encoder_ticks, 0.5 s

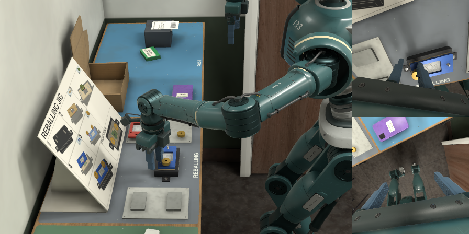R joints 107 40 -82 122 -68 99 -95, 333 -118 1105, 0 0 -100, 0 -100 0, 110. L joints 90 59 -103 88 -90 77 -170, 492 356 901, 0 0 -100, -33 -94 0, 33. Torso joints 408. Base. Camera 104 1566 1929, 21 -80 -57, -97 -23 -4
3267,2498,1119,3439,1271,3172,971,110,3073,2714,871,3055,1026,2919,119,33,408,0,0,2048

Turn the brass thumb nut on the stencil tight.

3267,2498,1118,3438,1270,3171,971,110,3073,2782,869,3163,1007,2920,161,33,408,0,0,2048
